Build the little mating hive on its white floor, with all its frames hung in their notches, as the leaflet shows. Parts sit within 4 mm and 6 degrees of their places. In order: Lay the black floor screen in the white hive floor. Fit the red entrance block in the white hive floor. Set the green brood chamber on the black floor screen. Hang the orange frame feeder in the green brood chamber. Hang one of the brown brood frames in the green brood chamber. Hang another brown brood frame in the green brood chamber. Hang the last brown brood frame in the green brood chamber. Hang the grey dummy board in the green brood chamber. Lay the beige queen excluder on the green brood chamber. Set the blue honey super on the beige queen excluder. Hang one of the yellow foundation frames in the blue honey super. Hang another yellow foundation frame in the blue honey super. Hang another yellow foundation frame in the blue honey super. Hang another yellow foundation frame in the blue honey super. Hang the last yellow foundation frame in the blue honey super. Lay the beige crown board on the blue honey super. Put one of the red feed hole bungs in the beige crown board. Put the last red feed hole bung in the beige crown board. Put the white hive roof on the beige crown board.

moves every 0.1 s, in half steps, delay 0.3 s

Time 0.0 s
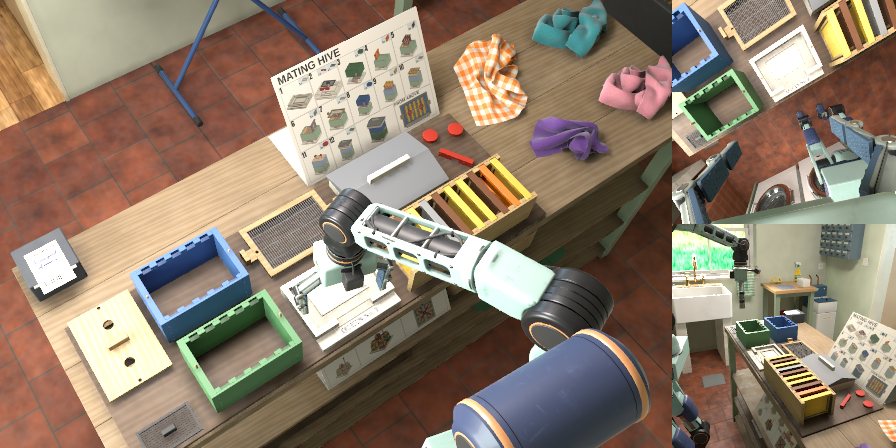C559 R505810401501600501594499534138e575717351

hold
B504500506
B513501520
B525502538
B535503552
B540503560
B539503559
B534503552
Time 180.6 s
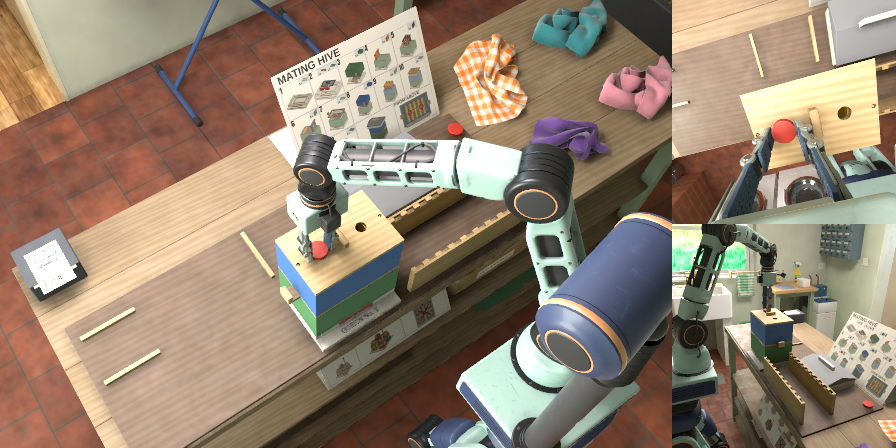C559 R493816430500600499581500558038e576725407

hold
R502500500500500500510
R500500500500500500509
hold
hold
hold
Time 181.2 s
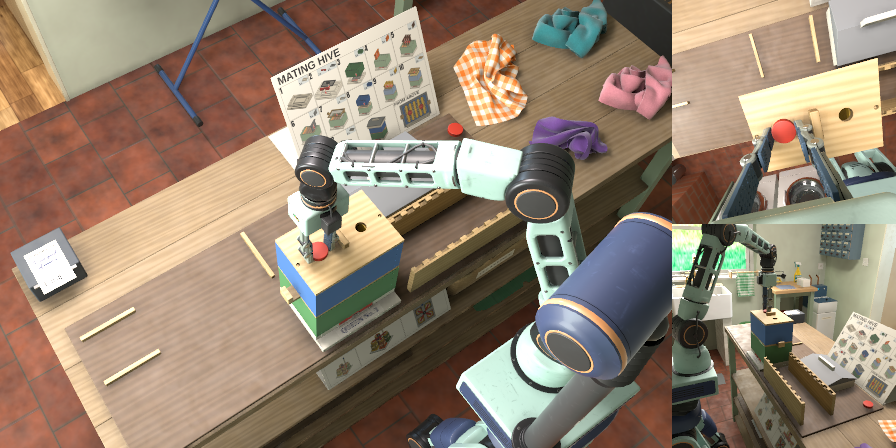C559 R493817430499600500581501558040e576725407

hold
R500486498
R502470500
R507448509
R516438522
R532448548
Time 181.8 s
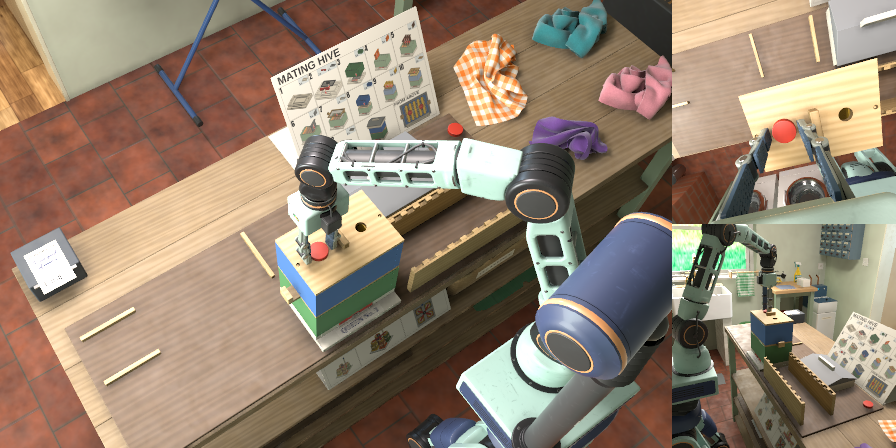C559 R493815430499600500581501558047e576724406

R549468569
R560492586
R563508589
R563522591
R563528591
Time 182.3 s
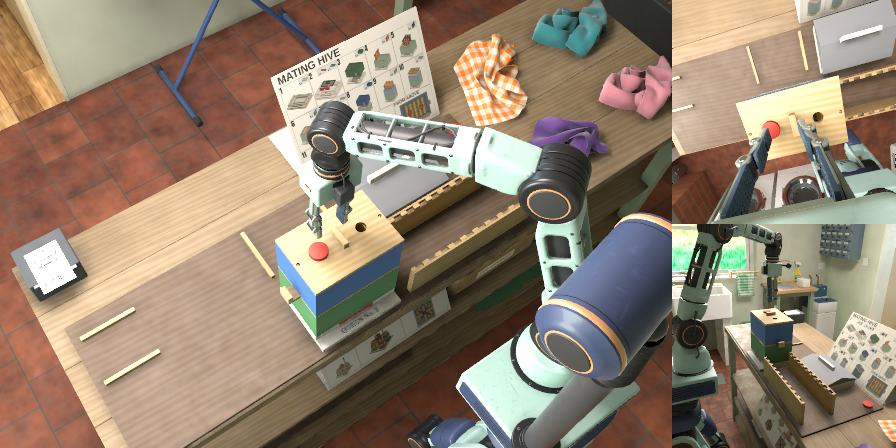C559 R500803440499600500581501558047e581722406

R563534589
R560536588
R560540588
R560542586e510512541
R558544586
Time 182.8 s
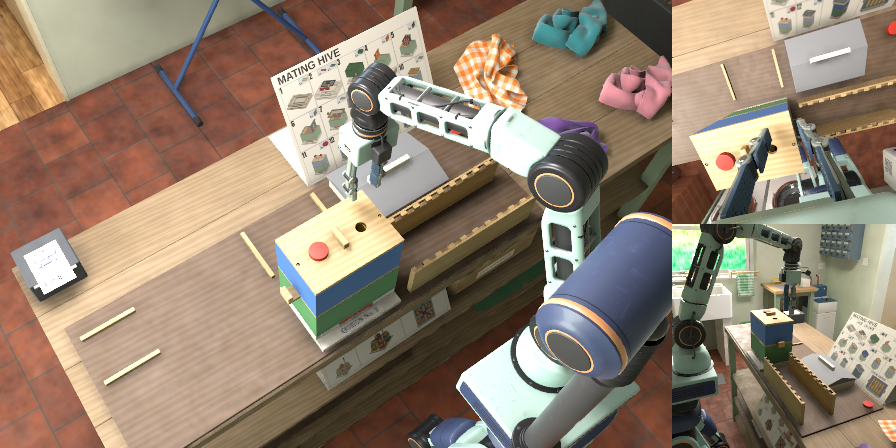C559 R517808464499600499581501558047e586723411

R560544586
R558546586
R558546584
R560548584
R560546584
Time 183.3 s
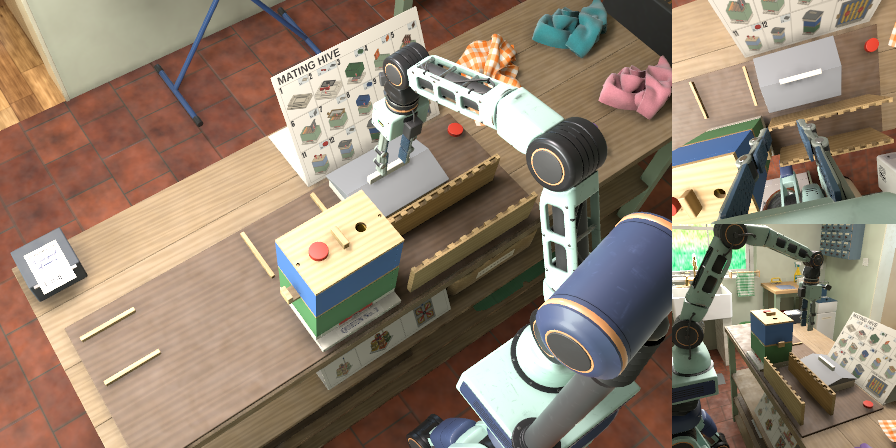C559 R535821490500600499581501558047e588728425

R558548584
R558550584
R558552584
R558550584
R558552584
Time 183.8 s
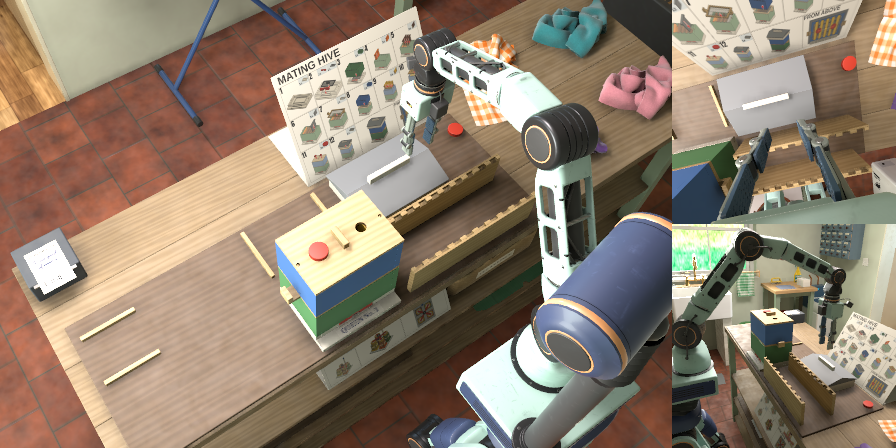C559 R550833510500600499581501558047e590735437

R555554582
R555556580
R553558579504500499500
R553562579
R548564575
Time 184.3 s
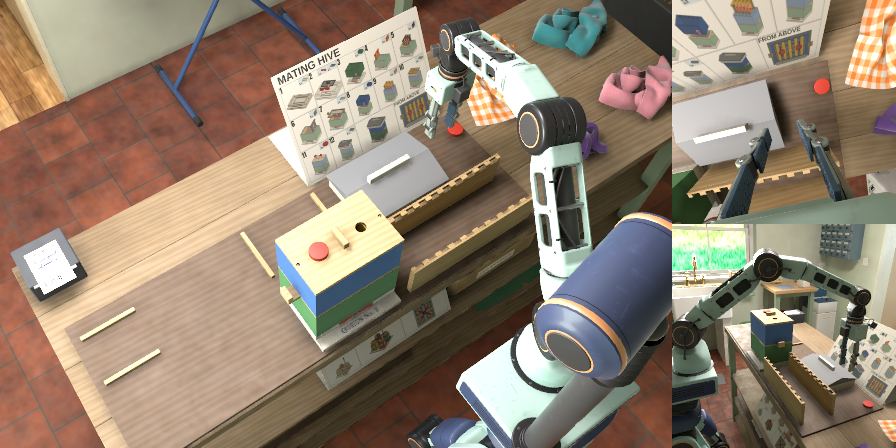C559 R566848533500600498581501558047e593750454

R538562559502500500500
R527558540
R511540521
R501524508
hold
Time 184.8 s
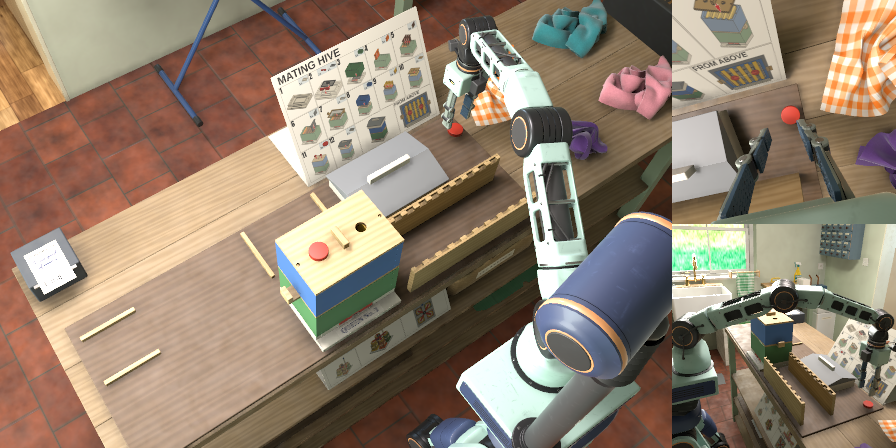C559 R580866553500600499582501558047e596778470

hold
R500500500
hold
hold
hold
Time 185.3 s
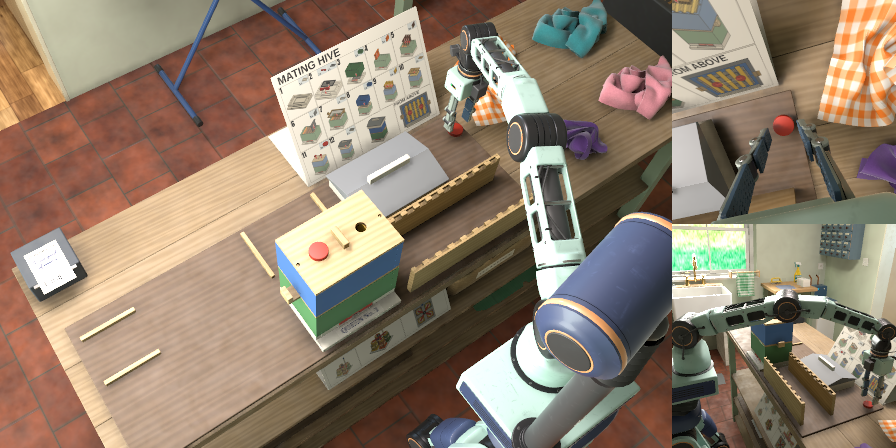C559 R581870555500600500582500558047e596780471

R500512498
R498524498
R498530498
R500526500
R500518500
R500510502
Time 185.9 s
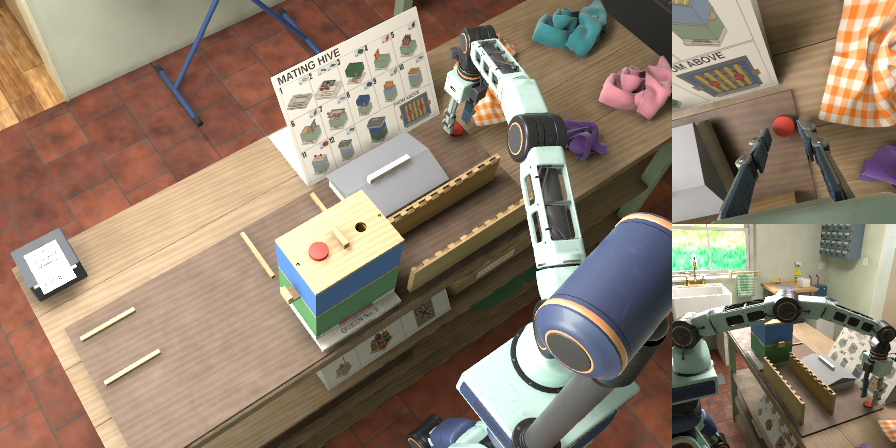C559 R581874555500600500582500558047e596781471

hold
hold
R500500500500500500460
R500500500500500500460
R500500500500500500460
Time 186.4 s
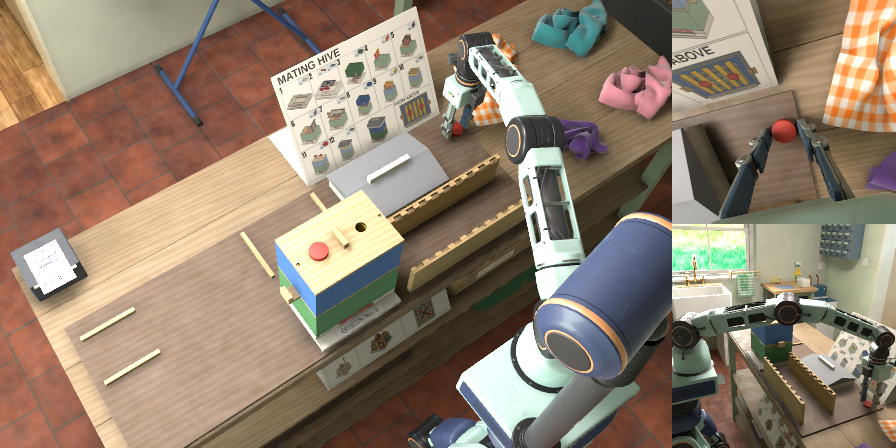C559 R581877555500600500582500558047e596783472

R500500500500500500460
hold
hold
hold
hold
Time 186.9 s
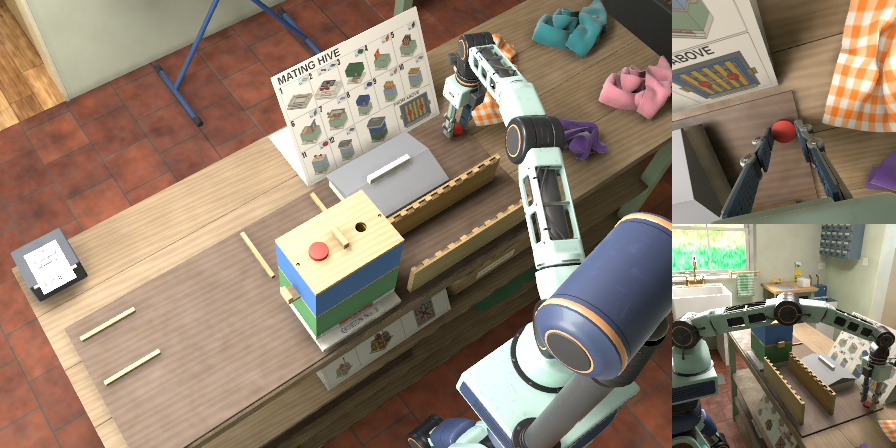C559 R581877555500600500582500558038e596783472

R500486500
R499470496
R491450483
R481436467
R467428446
R459428430
R455434420e496410446
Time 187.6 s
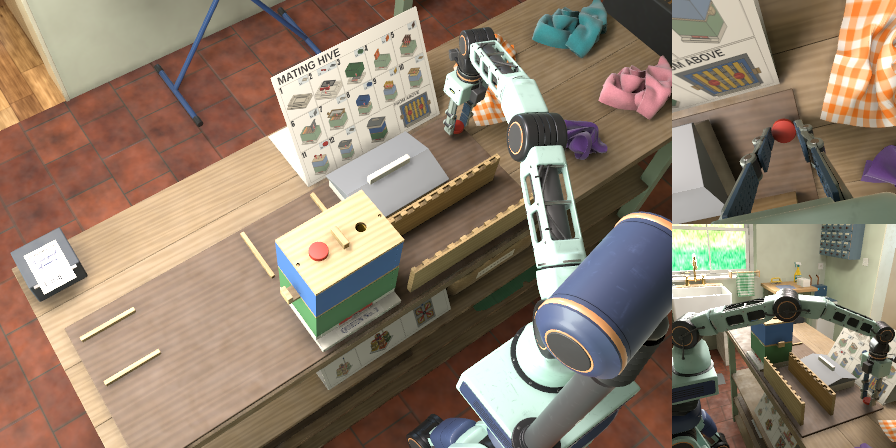C559 R580872554500600500582500558038e596777470

R453438416
R453440416
R451442417
R448446415
R448446413496500501500
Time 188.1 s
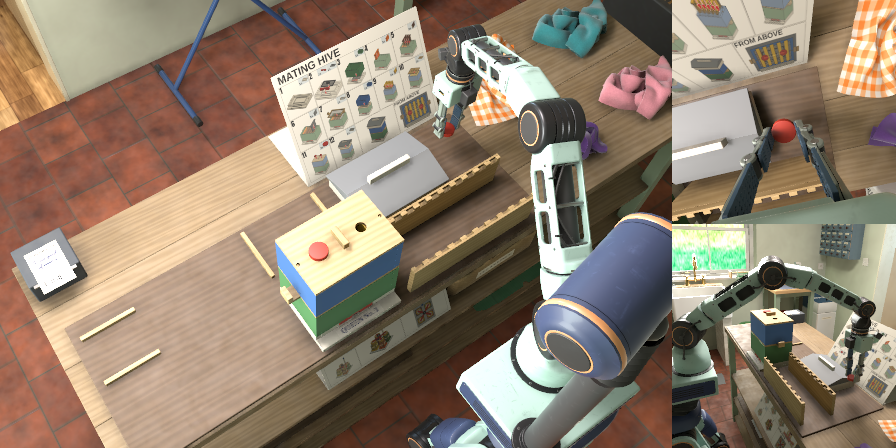C559 R568851533500600501581499558038e594747452

R448448413
R448448415
R448450413
R448450413
R448450411
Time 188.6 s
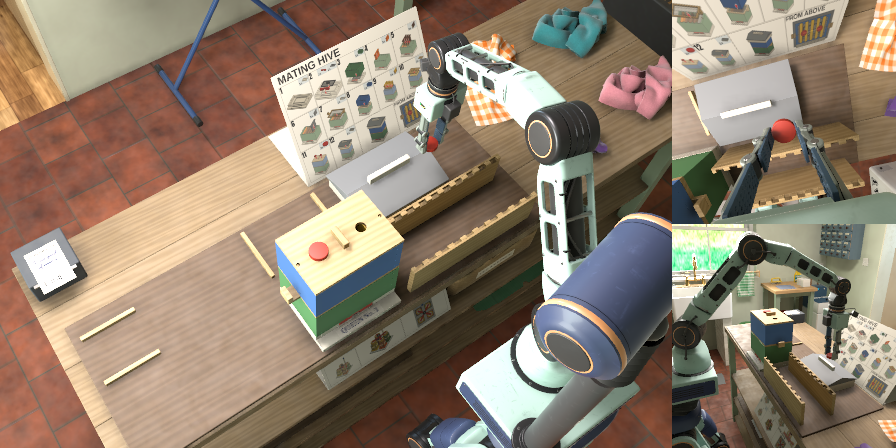C559 R554836510500600500581500558038e591733434

R448450413
R446452411
R446454411
R446456411
R446456411
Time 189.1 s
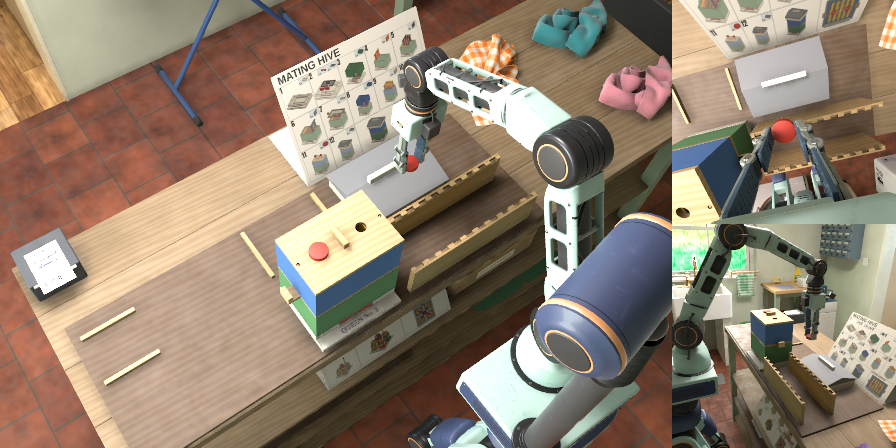C559 R539823486500600500581500558038e590724418

R445458409
R445462407498500500500
R448472411
R451482419
R464504441
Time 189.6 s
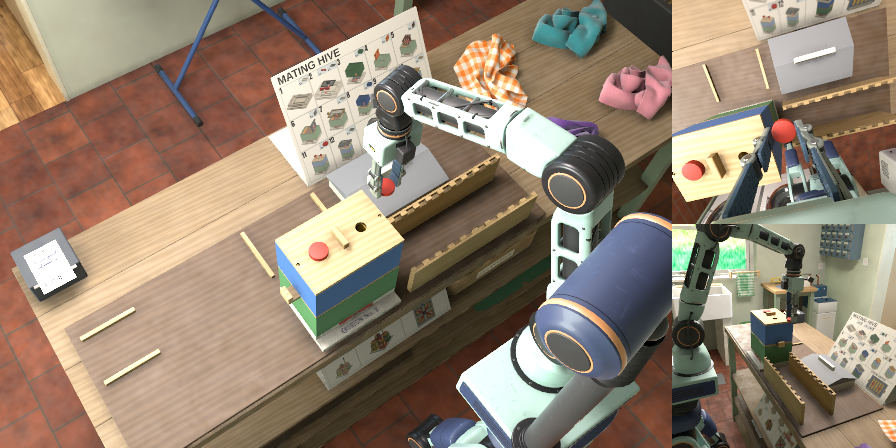C559 R526812464500600500581500558038e591721407

R478522465
R490526485
R497520496
R500510500
hold
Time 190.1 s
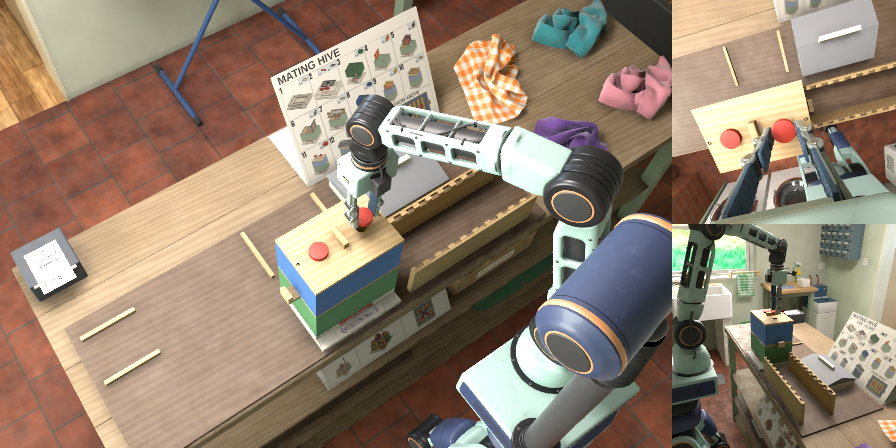C559 R514811445500600500581500558038e589720403

hold
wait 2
R502504500
R502510500
R502514500
R500516500
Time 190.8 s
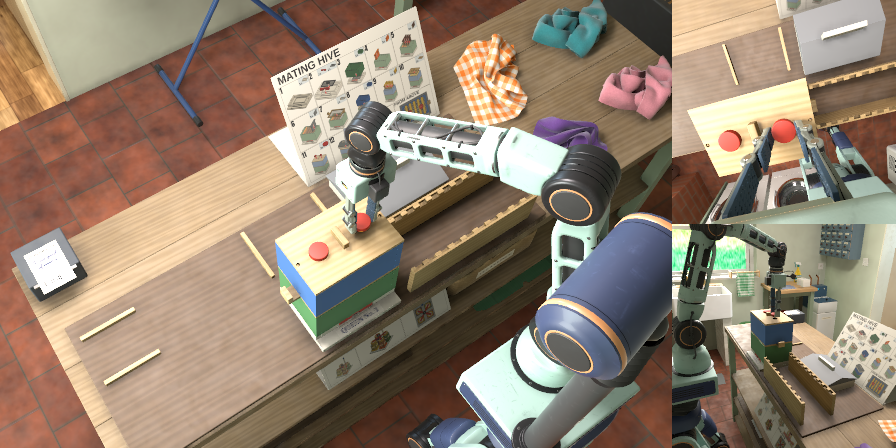C559 R514813445500600500581501558038e589720403

R500512500
R500508500
hold
hold
R500500500
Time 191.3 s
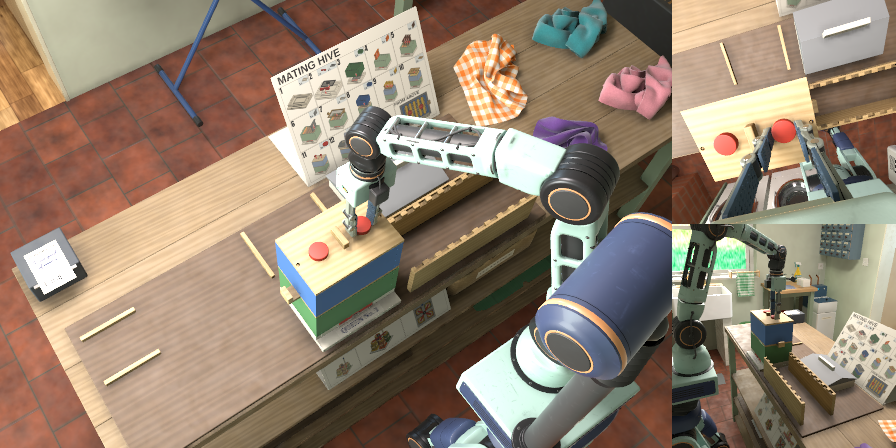C559 R514816445500600499581501558038e588720404

hold
R500500500500500500510
R500500500500500500509
hold
hold
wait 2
